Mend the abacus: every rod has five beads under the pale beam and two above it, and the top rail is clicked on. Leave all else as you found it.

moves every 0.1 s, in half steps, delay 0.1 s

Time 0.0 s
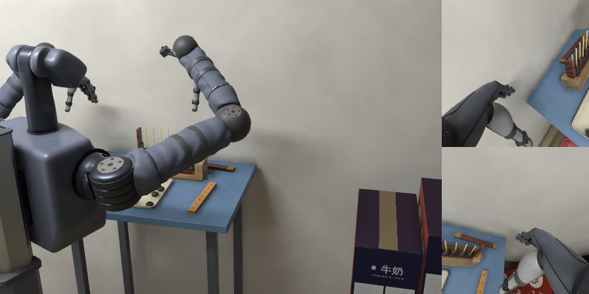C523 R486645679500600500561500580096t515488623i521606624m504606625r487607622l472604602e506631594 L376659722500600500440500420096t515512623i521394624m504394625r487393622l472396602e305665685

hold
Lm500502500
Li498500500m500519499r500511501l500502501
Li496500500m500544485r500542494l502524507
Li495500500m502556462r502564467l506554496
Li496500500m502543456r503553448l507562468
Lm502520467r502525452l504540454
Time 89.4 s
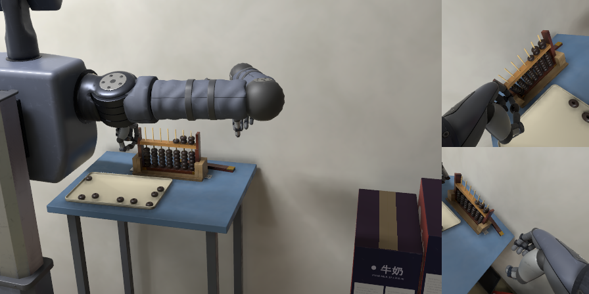C523 R510660658500600500499500600033t515523625i521571625m504571626r488572622l472573609e523602555 L424685684499600500460499408009t518469606i518436607m507456563r491459557l479459552e333632678

L586448533e577470501
L587452535r500498499e579472495
L588462540e583476488
L588472542501498498500e579478482
L572486539
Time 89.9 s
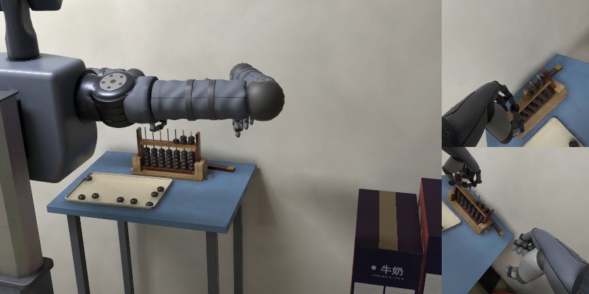C523 R510660658500600500499500600033t515523625i521571625m504571626r488572622l472573609e523602555 L448673694499600499460499408009t518469606i518436607m507455562r490457556l478458551e355624678

L553494531
L528498519
hold
hold
L498502499
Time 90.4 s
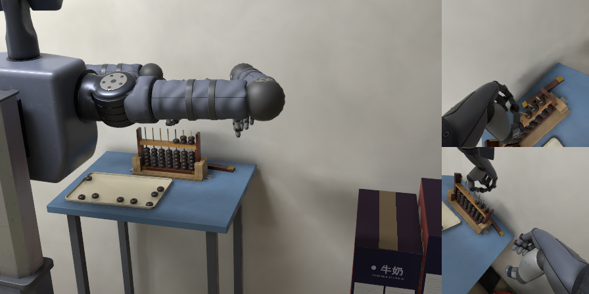C523 R510660658500600500499500600033t515523625i521571625m504571626r488572622l472573609e523602555 L458671699500600500461499408009t518469606i518436607m507455562r490457556l478458551e367622674

L500504500
L499516502
L497528501
L496532501
L496528501t500495498i501506498
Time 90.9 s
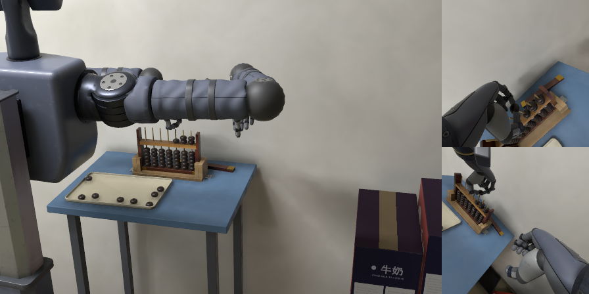C523 R510660658500600500499500600033t515523625i521571625m504571626r488572622l472573609e523602555 L458675700500600500461500408009t518469606i518436607m507455562r490457556l478458551e366623674

L498524499t500498499i500502499
L500522500t500501500i500499500
L500516500t500502500i500498500
L499502502t500504502i500497500
L497470501t500503501
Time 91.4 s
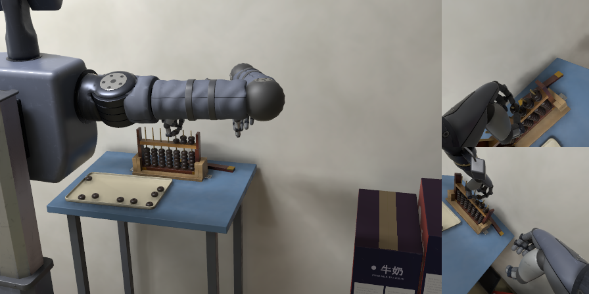C523 R510660658500600500499500600033t515523625i521571625m504571626r488572622l472573609e523602555 L457681700500600500461500408012t518471606i518434608m507455562r490457556l478458551e366627673

L490442497t500502500e490468514
L457446485m500501502r500501502l500501501e457472524
L420468475500496500500t499501499m500502507r500502504l500501503e424492529
L398488471500494500500m500501508r500503505l500502506e410502527
L394502469500494500500m500501507r500501506e408506520
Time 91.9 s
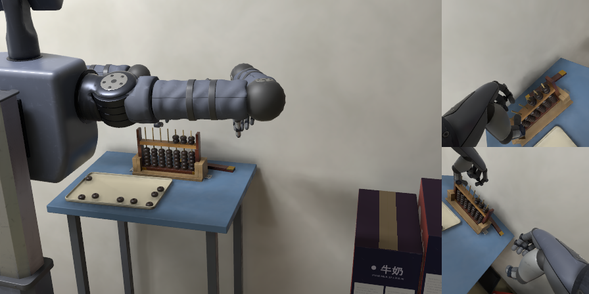C523 R510660658500600500499500600033t515523625i521571625m504571626r488572622l472573609e523602555 L446670696500600500462501407015t518474606i518432608m507457566r490458558l478459552e357622677

L395516474499494502500m499500505l500501502e410512512
L398528477497494501500m499500504r500500504l501500502e408518505
L405544483497494501500r500500502e413524498
L409558489499494502500r500500502e417528491
L413568492499494502500l500500502e419530485
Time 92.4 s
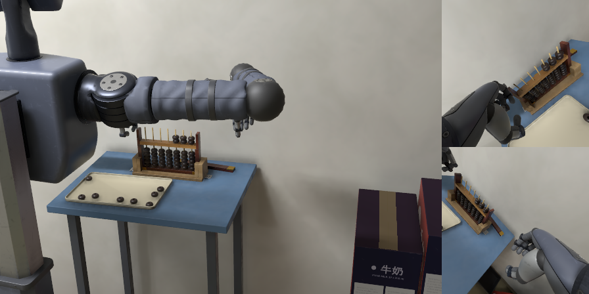C523 R510660658500600500499500600033t515523625i521571625m504571626r488572622l472573609e523602555 L417679690500600500468500405015t517474606i518432608m506457574r490459565l479461557e328628679

L416570495500494500500e424528481
L418572495500494500500e425526477
L420572496500494500500e429524474
L420572496500494500500
L421568497499494502500
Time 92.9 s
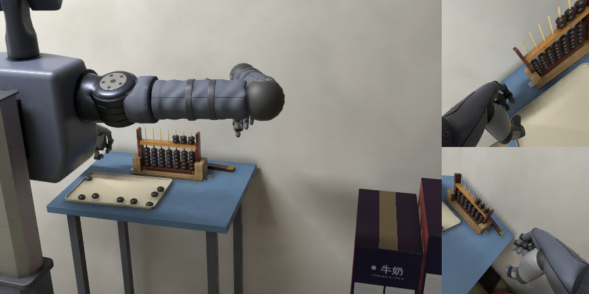C523 R510660658500600500499500600033t515523625i521571625m504571626r488572622l472573609e523602555 L397697689500600500473501404015t517474606i518432608m506457574r490459565l478461559e312634675

L432556496499494502500
L451542497500496500500
L473524498
hold
L500500500
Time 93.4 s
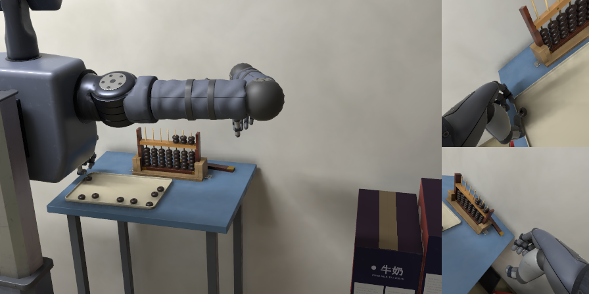C523 R510660658500600500499500600033t515523625i521571625m504571626r488572622l472573609e523602555 L383708688500600500476500403015t517474606i518432608m506457574r490459565l478461559e299638668

hold
L500504500
L500526500e506506500
L499546497
L501544498
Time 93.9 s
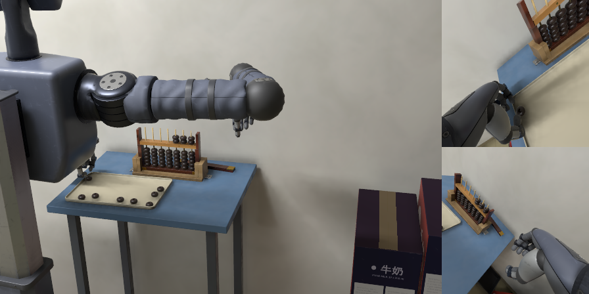C523 R510660658500600500499500600033t515523625i521571625m504571626r488572622l472573609e523602555 L383713688500600500476500403015t517474606i518432608m506457574r490459565l478461559e300639667

L501532498
L500516500
hold
Lt500496501i500504501
hold
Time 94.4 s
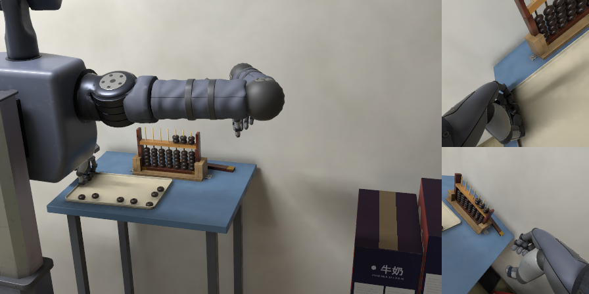C523 R510660658500600500499500600033t515523625i521571625m504571626r488572622l472573609e523602555 L383717688500600501476501403015t517474606i518432607m506457574r490459565l478461559e301641667

hold
Lt501496500i501504501
Lt501500500i500500501
Lt500498499i500503499
Lt500496498i500505498m501500497r500500497l501500498
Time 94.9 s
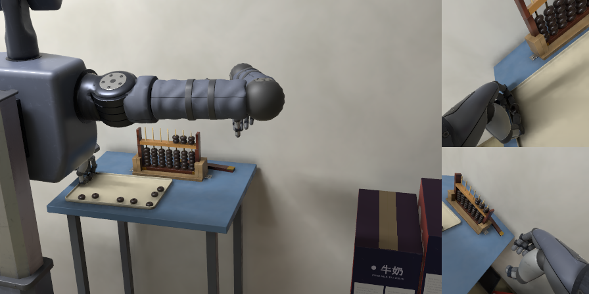C523 R510660658500600500499500600033t515523625i521571625m504571626r488572622l472573609e523602555 L384717688500600501476501403011t517472606i518436607m506457574r490459565l478461559e301641667

Lt501493497i501507497
L499490497t501494498i501506498m500500497l501499497
L501460498t501494498i501507498m500500497r500500497
L520434504t501493498i501507498m500500497l500500498e507472519
L546426506500502500500i501508498m500500497r500500497l500500498e533472529
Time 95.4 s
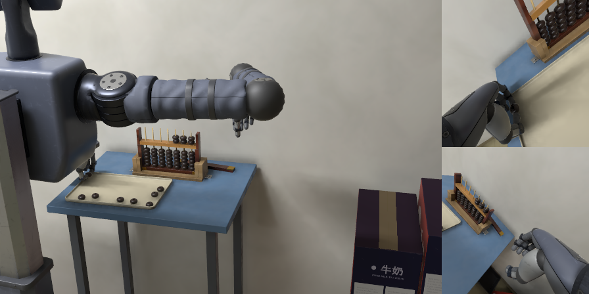C523 R510660658500600500499500600033t515523625i521571625m504571626r488572622l472573609e523602555 L384711688500600500476500403009t517470606i518437607m506457570r490459562l479460556e300640667

L567428506500504500500m500500497r500500497l500500498e551478532
L575432507498506499500e560478531
L577436509498506499500i501508496m500500497r500499497l500499498
L576434511500506500500
L575434508500506500500
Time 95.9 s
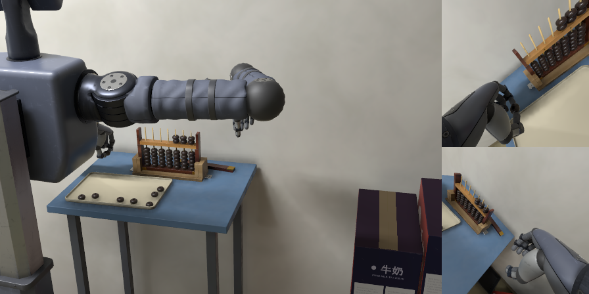C523 R510660658500600500499500600033t515523625i521571625m504571626r488572622l472573609e523602555 L403693690500600500472500404009t517470606i518437608m506457565r490459558l479459553e313634675

L577434507500506500500m500499498r499499499l500499498
L579438510500506500500
L580440512500506500500e573468514
L583448515500508500500e577468509
L588458519e581474502
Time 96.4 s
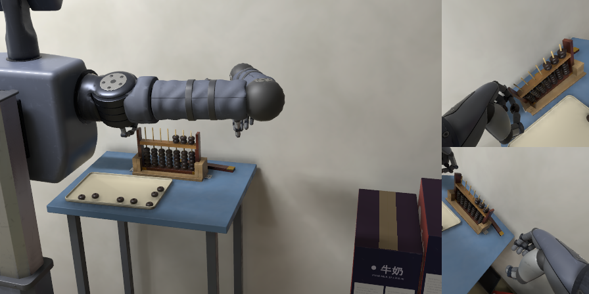C523 R510660658500600500499500600033t515523625i521571625m504571626r488572622l472573609e523602555 L424676693500600499466499406009t518470606i518437608m506456563r490458557l478458551e333627680

L591474524503506499500e581482496
L594486529503508499500e583488490
L583496528e576492486
L566500523501504498500
L541502515
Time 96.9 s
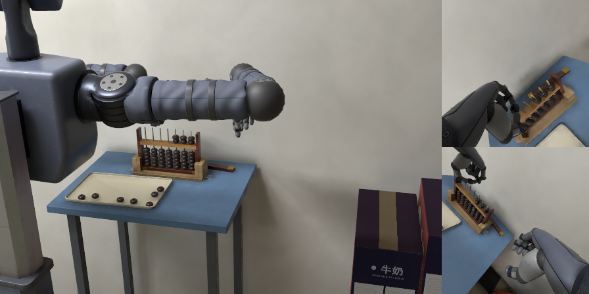C523 R510660658500600500499500600033t515523625i521571625m504571626r488572622l472573609e523602555 L448671699499600500461500408009t518470606i518437608m506456563r490458556l478458551e355622678

hold
L499500502
L497500501
hold
L499508502
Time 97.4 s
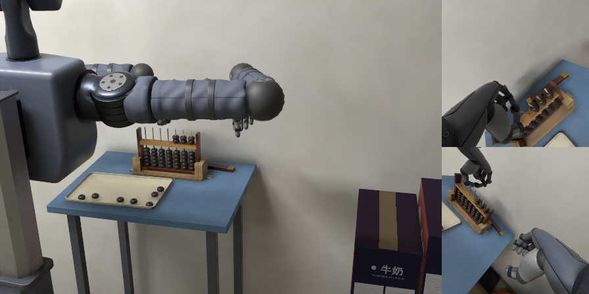C523 R510660658500600500499500600033t515523625i521571625m504571626r488572622l472573609e523602555 L451671701500600500460500408009t518470606i518437608m506456563r490458556l478458551e360622677

L499522504
L497532503
L497530501
L498526499t500497499i501504498
L500524500t499500500i500501500
